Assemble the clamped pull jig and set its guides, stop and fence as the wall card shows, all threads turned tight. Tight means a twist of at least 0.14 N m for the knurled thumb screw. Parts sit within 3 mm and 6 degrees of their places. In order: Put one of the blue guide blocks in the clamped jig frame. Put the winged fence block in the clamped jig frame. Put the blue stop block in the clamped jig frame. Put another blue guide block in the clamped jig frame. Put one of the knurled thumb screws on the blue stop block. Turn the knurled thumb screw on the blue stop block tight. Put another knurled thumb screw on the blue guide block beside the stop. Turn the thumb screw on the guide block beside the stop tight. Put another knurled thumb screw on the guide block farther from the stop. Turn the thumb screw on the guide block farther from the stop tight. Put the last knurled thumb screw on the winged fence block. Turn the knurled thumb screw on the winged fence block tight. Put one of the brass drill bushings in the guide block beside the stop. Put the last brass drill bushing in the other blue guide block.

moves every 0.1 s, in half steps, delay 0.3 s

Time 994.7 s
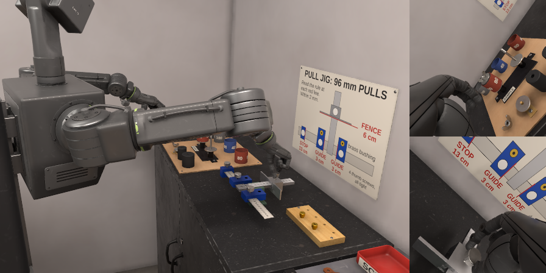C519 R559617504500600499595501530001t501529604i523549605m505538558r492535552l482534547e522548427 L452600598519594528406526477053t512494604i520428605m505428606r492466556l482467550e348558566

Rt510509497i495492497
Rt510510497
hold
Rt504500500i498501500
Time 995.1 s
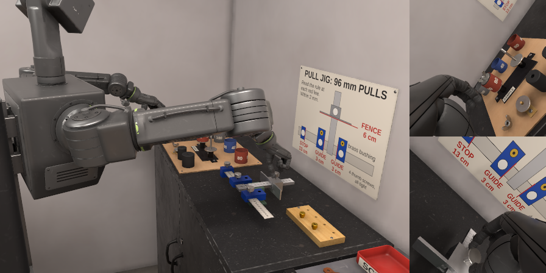C519 R559617504500600499595501530006t505525604i518551605m505538558r492535552l482534547e522548427 L452600598519594528406526477053t512494604i520428605m505428606r492466556l482467550e348558566

Rt503497500i499504500
Rt502496500i499505500
R500500498t498498500i503503500
Rt491500500i508500500
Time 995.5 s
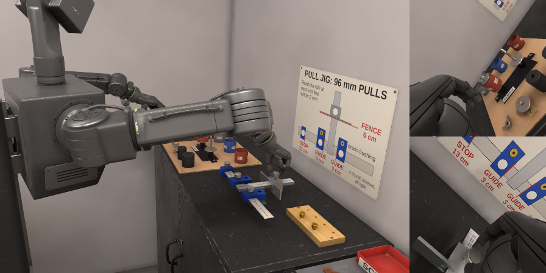C519 R559617504500600499595501530009t511523604i513553605m505538558r492535552l482534547e522548427 L452600597519594528406526477053t512494604i520428605m505428606r492466556l482467550e348558566

Rt487505500i512496500
Rt488507500i511494500
Rt495508499i505493499
Rt503509499i498491498
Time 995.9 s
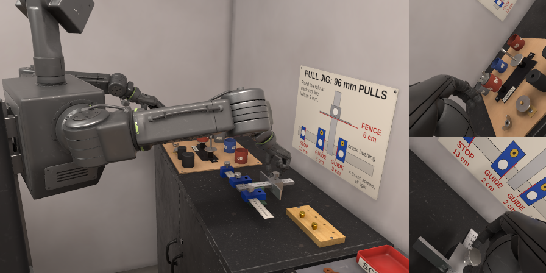C519 R559617505500600498595501530014t509520604i516557605m505538558r492535552l482534547e522548427 L452600598519594528406526477053t512494605i520428605m505428606r492466556l482467550e348558566

Rt508510498i494489497
Rt509506500
Ri496494498
Rt508504500i496494498
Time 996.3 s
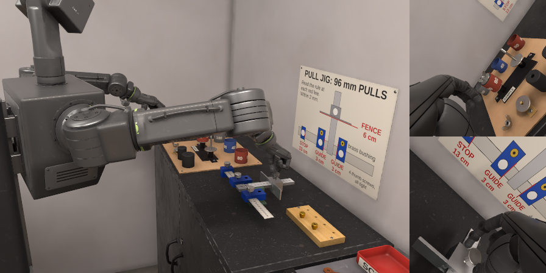C519 R559617504500600498595501530001t499529604i525549604m505538558r492535552l482534547e522548427 L452600598519594528406526477053t512494604i520428605m505428606r492466556l482467550e348558566

Rt508505499i495495498
Rt509506498i495495497
Rt510506498i495494497
Rt510508497i495493497
